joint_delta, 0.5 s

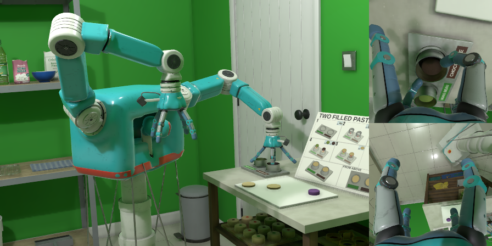R joints 145 69 -125 121 -49 70 146, 353 -226 304, 0 0 -100, 0 100 0, 126, tips 0 -73 123, 72 0 123, 0 72 123, -72 0 123. L joints 55 98 -81 105 -85 60 -54, 357 531 46, 0 0 -100, 31 -95 0, 47, tips 0 30 111, 92 0 112, 0 -30 112, -94 0 111. Torso joints 446. Base. Camera 1106 -1320 531, -54 83 -14, 84 54 -5

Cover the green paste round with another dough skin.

L520511518541497532541515t500508508i502500498m500493507r498500498 B500500500
